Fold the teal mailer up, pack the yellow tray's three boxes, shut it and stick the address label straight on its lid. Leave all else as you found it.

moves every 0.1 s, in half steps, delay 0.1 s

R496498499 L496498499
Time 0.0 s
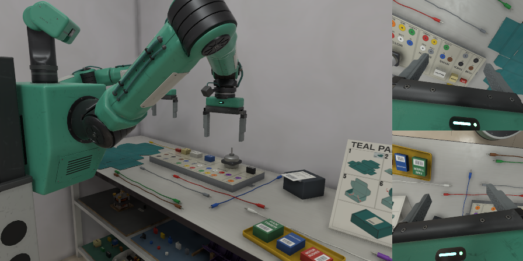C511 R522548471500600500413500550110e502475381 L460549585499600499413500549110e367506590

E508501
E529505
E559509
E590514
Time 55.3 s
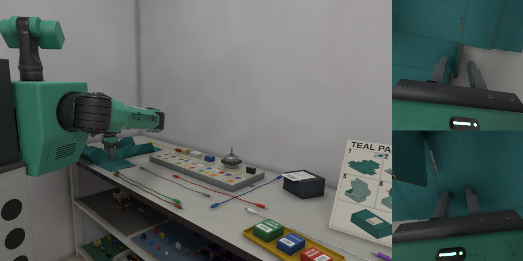C511 R379616629500600500430500572032e449551568 L360608683476594476430500572039e318541622

L500498496500500500500
hold
L498498500
hold
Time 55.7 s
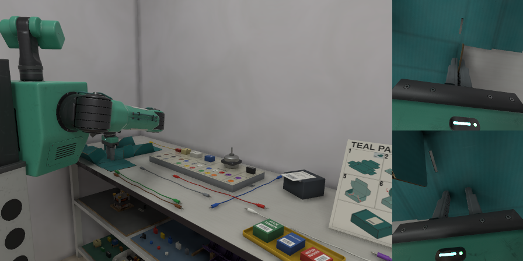C511 R379616629500600500430500572032e449551568 L360608682476594476430501572002e318541622

hold
R500504496 L498496500504498498500
R499496494 L496496500509498495500
R497486492 L492492495517500486500
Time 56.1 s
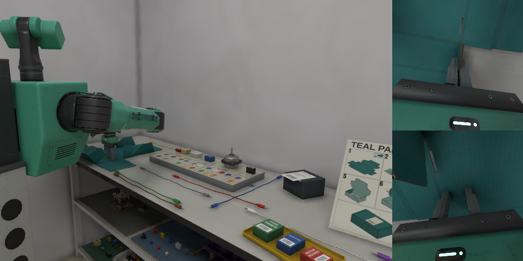C511 R379616629500600500430500572032e449551568 L360608682477594477430501572002e317541622

R495474489 L489488491524500476500e385484509
R495466489 L487488487527500470500e379484502
R499466488500500500504 L489488487527500470500e390494493
R510470483502500498500 L491490487527500470500
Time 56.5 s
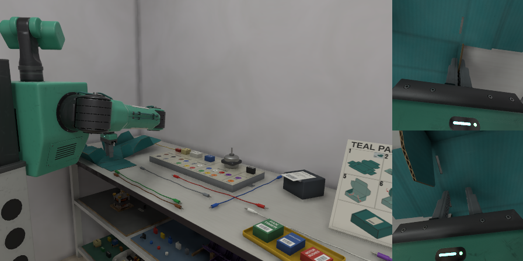C511 R378610628500600500430500572032e450549569 L358606681493600494430499571002e295538623

R516474477504500496503 L493490487527502470500
R521478474505500494500 L491492485527502472500
R522482476505500494500 L489494485527500472500
R527486489507500495500 L489496485527500470500
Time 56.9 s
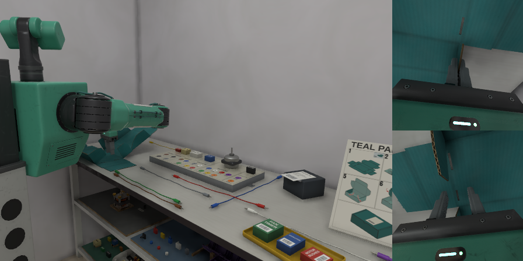C511 R382605623503600504430500572039e455545567 L356604679513598514430500572002e273538620

R532490503507500495500e519484494 L489496485527500470500
R531494515505500494500 L487498487527500472500
R526498519503500494500 L489498487527500472500
R520498518502500496500 L489500487527500472500
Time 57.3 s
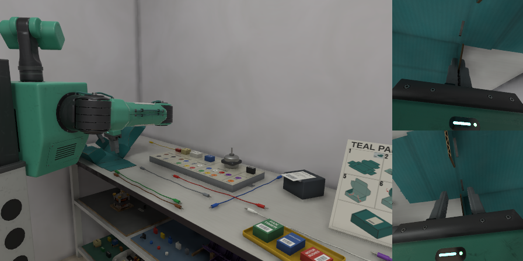C511 R388603625508599508430500572039e459542566 L352604676536586535430500571002e252542611

R517498514504500498500 L489500487525502474500
R515498510504500498500 L493500489516502483500e474508481
R511498507
R508498505
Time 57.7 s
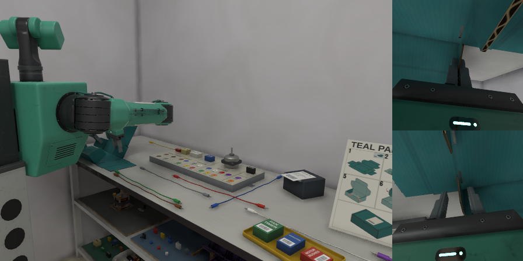C511 R391603628509599510430500572039e460542565 L351604674546577545430500572002e245544606

hold
hold
R500498498500500498461
hold
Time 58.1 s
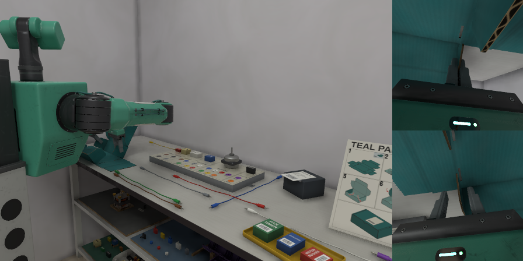C511 R392603629510599510430500572036e459541566 L351604674546577544430500572002e245544606

hold
hold
hold
hold
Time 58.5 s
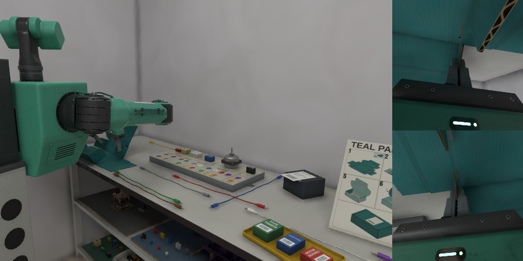C511 R391603629510599510430499571002e459541566 L351604673547577544431501572002e245544606

hold
hold
L500498498500500500500
hold
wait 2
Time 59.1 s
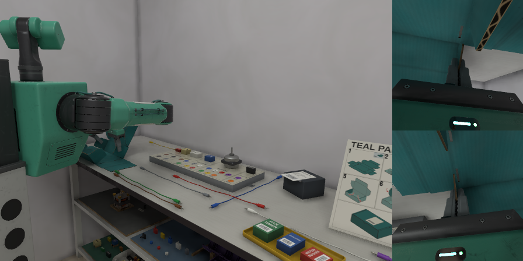C511 R391603629510599510430499571002e459542566 L352604673547577543431501573002e245544606

L500498498500500500500
hold
R502498496
hold
L500498498502498500538
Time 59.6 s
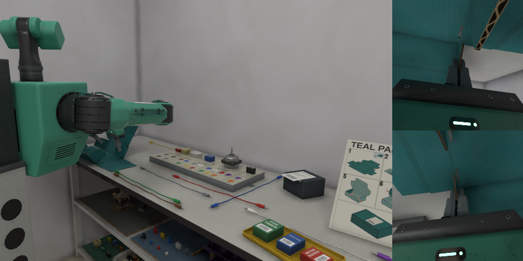C511 R391603629510599510430500572002e459542566 L352604673547577543432502573002e245544606

hold
L502496498500500500500
hold
L497498494
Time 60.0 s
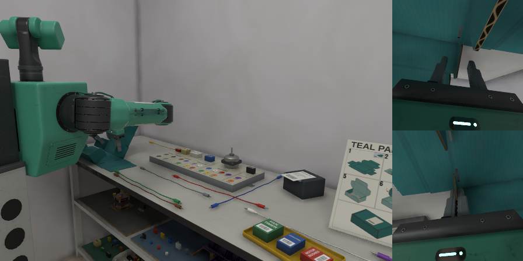C511 R391603629510599509430500572002e459542566 L351604673547577543431502573040e245544606

L474500477502496502500
R500500496504500496500 L452502459499496506500
R495502491513500487500 L437504442495500506500
R491504489522500478500 L436510438493500505500
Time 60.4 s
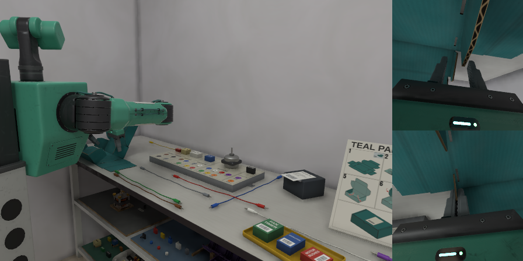C511 R391604628513598514430499572002e459541566 L342605666544579543430500572040e236543599

R489506487525500474500 L454528453495500506500
R491508487525500474500 L480542478
R493512489525500474500 L504534500
R493512491525498474500e462486516 L521514516
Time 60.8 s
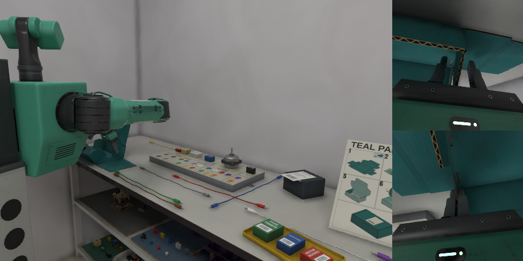C511 R389606626532589532431499572002e454539568 L336612660542581541430500572040e233544596

R493510489525498474500e460490516 L526510521e532502527
R493510491522500476500e460500514 L526514523e530502525
R497510494 L522518520e528512521
R500508498502500496500 L517520516
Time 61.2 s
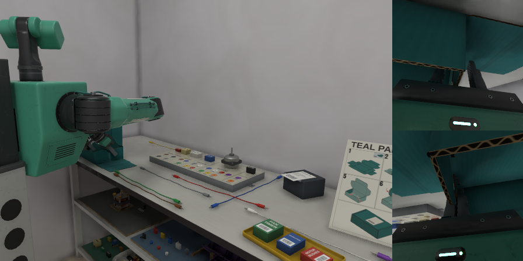C511 R387608624545577544431500572002e447537571 L341613665542581541430500572040e237544600

L513518509
L508516505
R502504498 L502512502502500498460
hold
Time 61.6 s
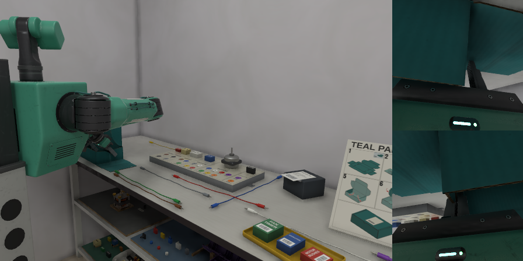C511 R387608624546577545430500572002e446538571 L343614667541582540430500572039e241545603

hold
hold
R502504498
hold
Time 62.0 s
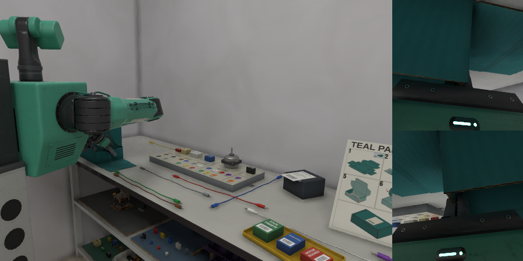C511 R387608624546577545430500571002e446538571 L344614666542582539431500573003e241545603

hold
hold
R500500500500500500500 L495512506
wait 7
R500500500500500500528
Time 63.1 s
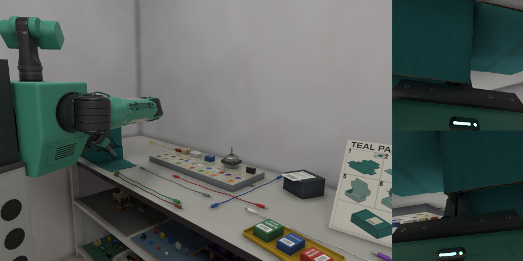C511 R387608625546577545430500571002e446538571 L344614666542582539431500573003e241545603

hold
hold
hold
R500498498
R491482487
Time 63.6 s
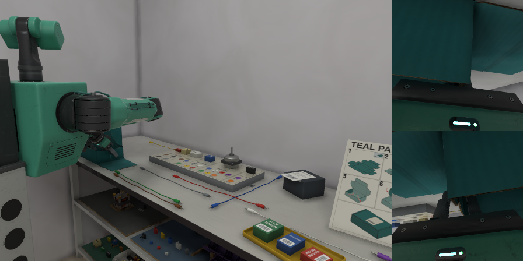C511 R387608625546577545430500571030e446538571 L343614667541582540430500572002e241545603

R479460472498502502500
R468438461496500502500
R464424454494496499504e489458505
R476424454488488501500
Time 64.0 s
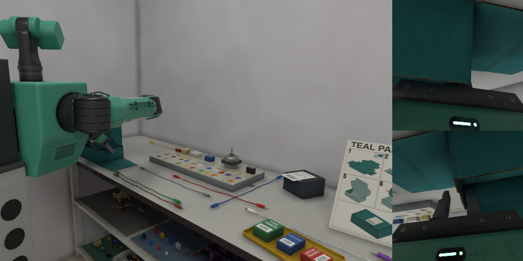C511 R383600619545578544430500571030e445535572 L343614667541582540430500572002e241545603

R492432455482480502500
R506444458476476502503 L500510500502500498500
R514452463474474501506
R515452469476474504500
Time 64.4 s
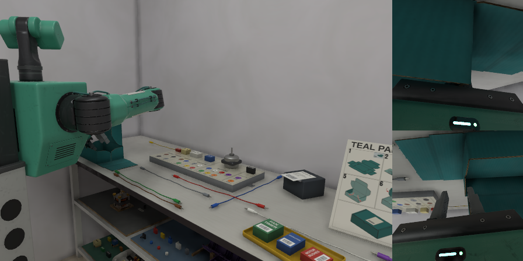C511 R380584608537585538419509558040e451524569 L343614667541582540430500571002e241545603

R513452473476474504503
R510452483478472504500
R507452493480470504503e528474485
R506452503482470504500
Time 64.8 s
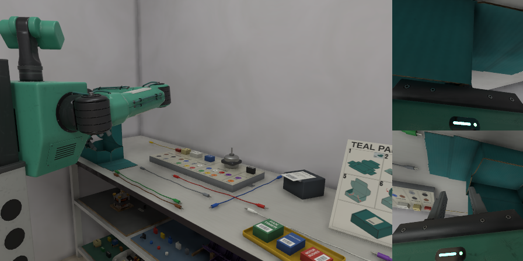C511 R382575604528591530410515540043e457521567 L343614667541582541430500571002e241545602

R503450510483470506503
R503450512483470506500
R503450510485468507503
R503450510485468507500
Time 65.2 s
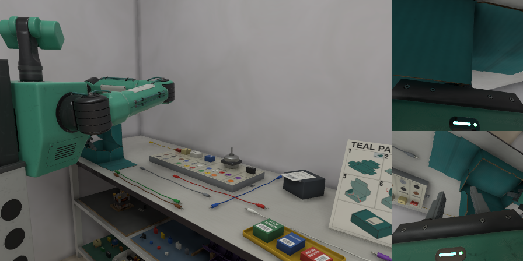C511 R383564605518596523402515515049e462516564 L343614667541582541430500571002e241545602

R503450512483468506503
R503450512483470506500
R503450510485470507503e498476496
R503450510485468505500e496470496
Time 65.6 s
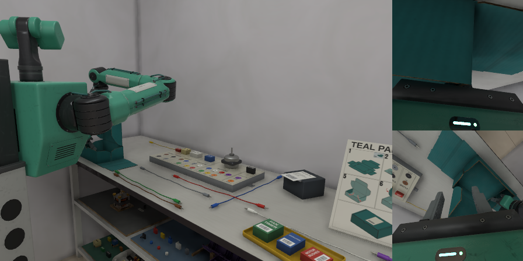C511 R384551608507599513401509486058e463512563 L343614667541582541430500571002e241545602

R505448513485468505500e492472497
R503456528485468505500e480474504
R501464550487466505500e467474509
R497476572494466503500e454472514
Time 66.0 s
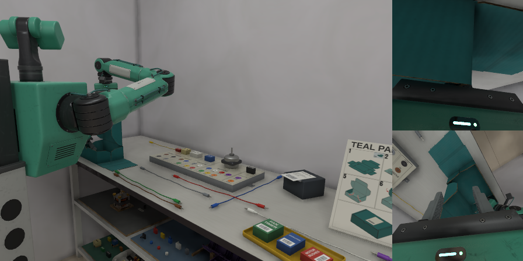C511 R384542612501600503407503464058e460507563 L343614667541581541430500571002e241545602

R497484592498468500500e438478520
R496490602500470500500
R494494604502470500500
R495498590502474498500
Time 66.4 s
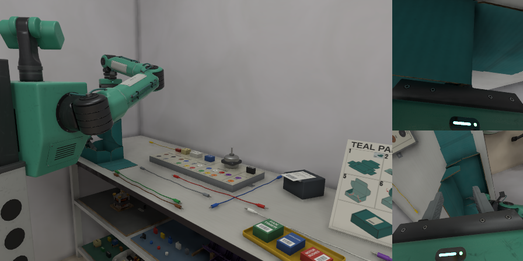C511 R383537632499600499418499442058e447503567 L343614667541581541430500571002e241545602

R497498570502482498500
R500498540502490498500
R501500514
R502500500
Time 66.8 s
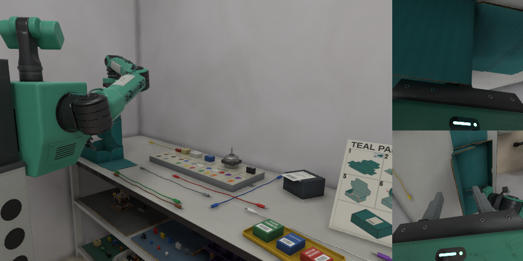C511 R382537647500600499428499431058e431504571 L343614667541581541430500571002e241545602

R502500498502500500500
hold
R500520500
R500550502500498500500 L498512500
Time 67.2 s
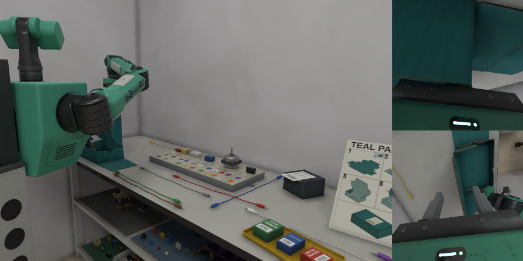C511 R383537647500600500428500430058e432504571 L343614667541581541430500571002e241545602

R500564504e508530505
R502558502500498500500
R500536500
R500514500
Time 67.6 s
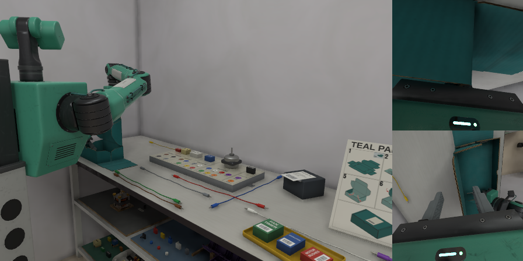C511 R383549648500600500429500430058e434510572 L343614667541581541430500571002e241545602

hold
R500498498500500500460
R500498498500500500460
R500498498500500500460
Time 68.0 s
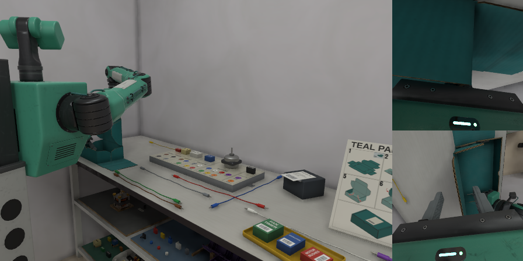C511 R382551649500600500429500429042e434511572 L343614667541581541430500571002e241545602

R500500498500500500469
hold
hold
hold
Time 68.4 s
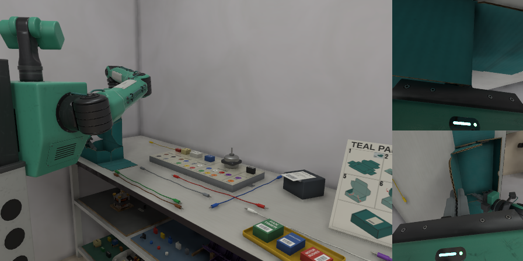C511 R382551648500600500429500429002e434511572 L343614667541581541430500571002e241545602

hold
R509500507511500491500
R519502516522500480500
R522506520527500474500
R524510520527500474500
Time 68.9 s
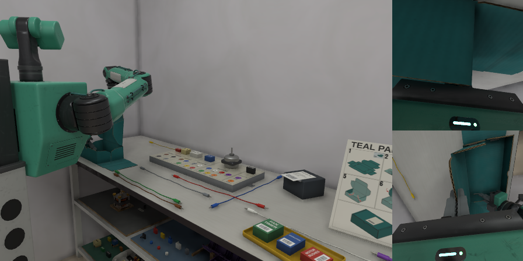C511 R384551651509599509430513430002e435510572 L343614667541581541430500571002e241545602

R524514520527500474500
R524516520527500474500
R522520518527498474500e500492500
R522524518527498474500e498492500
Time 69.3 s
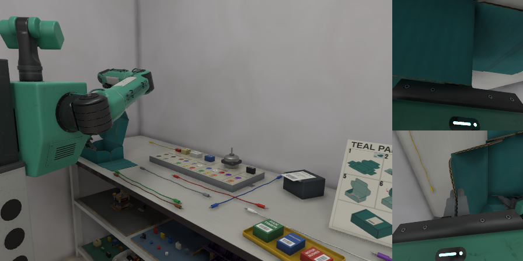C511 R389554655527592528435539435002e437507571 L343614667541581541430500571002e241545602

R522526518525500474500e496498500
R521528516525500474500e494504501
R521532516525500474500e490506503
R523536516522500478500
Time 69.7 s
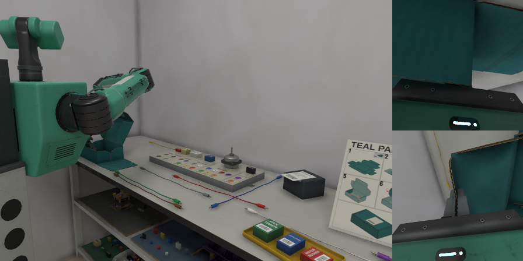C511 R393559659544577545445563445002e436506571 L343614667541581541430500571002e241545602

R534556527513500485500
R545576538
R541592536500500500500 L500512500
R531600529500500498500e493564509
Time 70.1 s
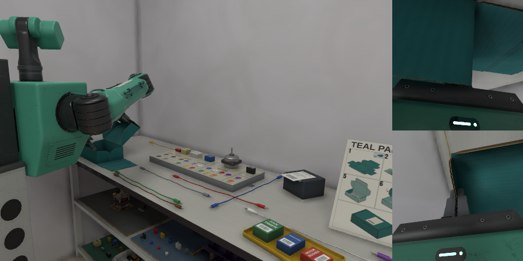C511 R401572667551568552451573452002e435511572 L343614667542581541430500572002e241545602

R518606518e485562509
R509600507500498498500e485562509
R502564500e492542503
R500516498496500502500e496512500
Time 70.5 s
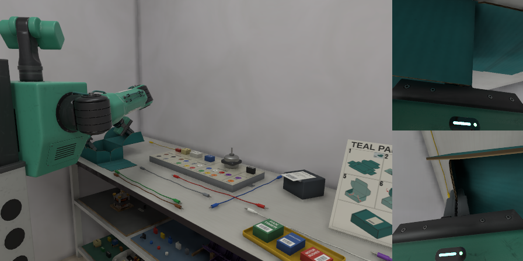C511 R405593671553566553453575453002e433526575 L343614667542581541430500572002e240545602

R500464498487500511500
R498428496478500520500
R493412491475500526500
R487414487475500526500
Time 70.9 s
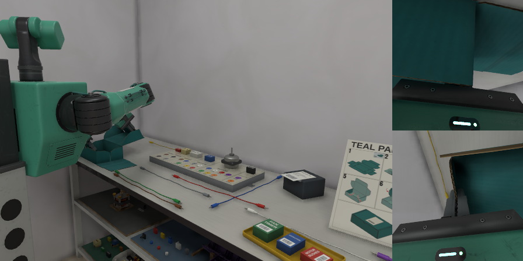C511 R404580670543580542443560444002e436520573 L343614667542581541430500572002e240545602

R480418480476500524500e496466496
R476428478478498522526e492472497
R483456484487498515500e492486501
R498486496496500504500
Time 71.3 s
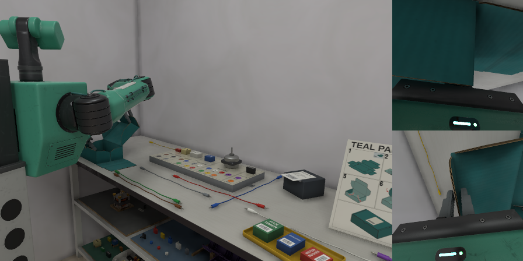C511 R400566666529591530436541435025e436515573 L343614667542581541430500571002e240545602

hold
R500500498
hold
hold
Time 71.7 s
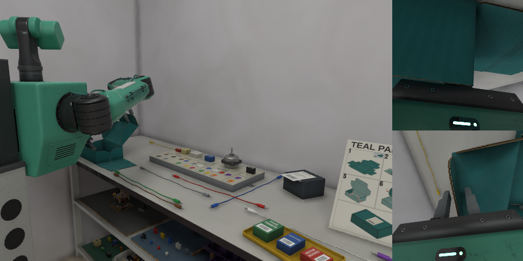C511 R400566666529591529436540435028e436514573 L343614667542581541430500571002e240545602

hold
hold
hold
R504500500
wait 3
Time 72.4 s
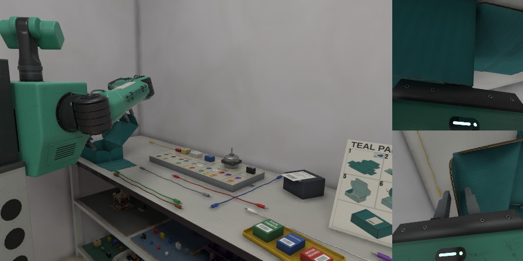C511 R400566666529591529436541435028e436514573 L343614667542581541430500571002e240545602

R491470489
R482440476500502502497
R486430454500510504500
R496442437501518508496e536460483
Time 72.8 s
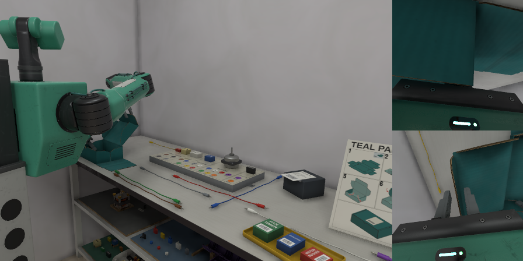C511 R397556661528592528433540437025e438508571 L343614667542581541430500571002e241545602

R511470427501526512500e556472477
R524498422501530514496e569492476
R530512420500534516500e573502475
R530512420498534516496
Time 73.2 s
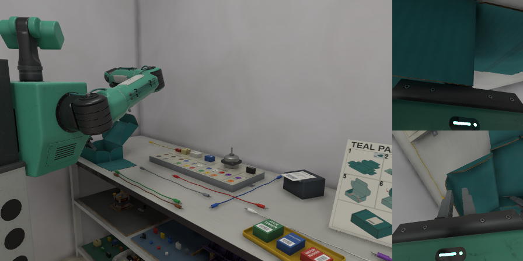C511 R400552647525594525420535451018e449504567 L343614667542581541430500572002e241545602

R528512420498534516500
R528516422498534516496
R525520426499534514500
R521528430499536514500
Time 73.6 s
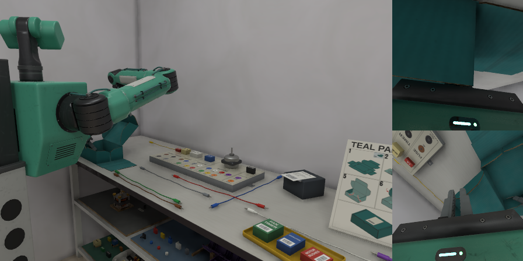C511 R407556628519596518405523477010e468506558 L343614667542581541430500572002e240545602

R516540437499536512500e545522476
R511550445497536512500e534520481
R507556450495536510500e527528487
R505562452497534510503
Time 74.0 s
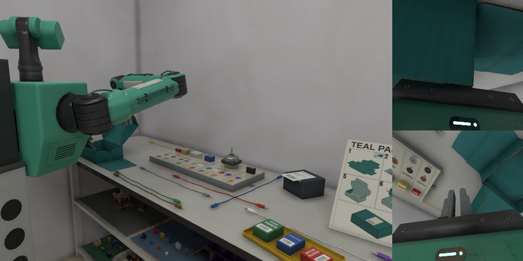C511 R410565617516598513401516501010e475509554 L343614667542581541430500572002e240545602

R502564454497534510503
R502564454495536510496
R502564456495536510500
R502562456497534510500
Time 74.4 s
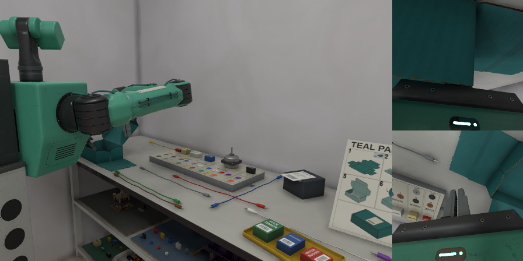C511 R410581606511599506405508531004e482520551 L343614667542581541430500572002e240545602

R502562454497534508500e519534486
R502562456497536508495
R500562458497534510500
R502564456497534510500
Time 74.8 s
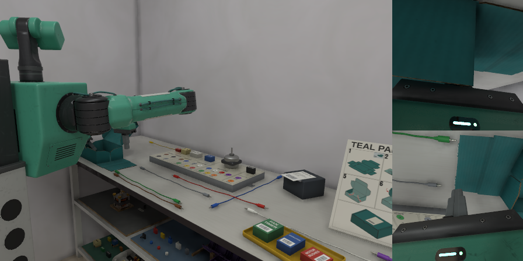C511 R410593597506600503415504552000e485526548 L343614667542581541430500572002e240546602

R502568458497534510500
R501572464497528508500
R500570478498516504500e507536491
R499558492500506502500
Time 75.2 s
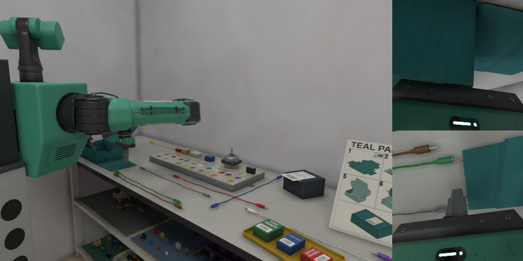C511 R411611589500600500429500571000e490539543 L343614667542581541430500572002e240546602

R498538498
R500520500
R502508500
hold
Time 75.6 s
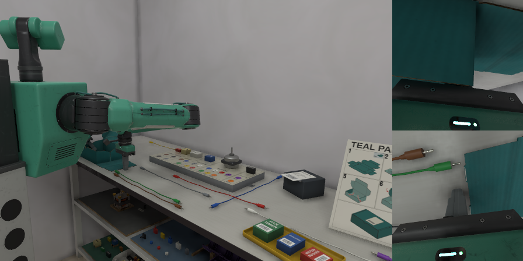C511 R411616588500600500430500571000e490542543 L343614667542581541430500572002e241546602

hold
R502502500
R500498500
R500496502
R498496504
R493496505
R493496505
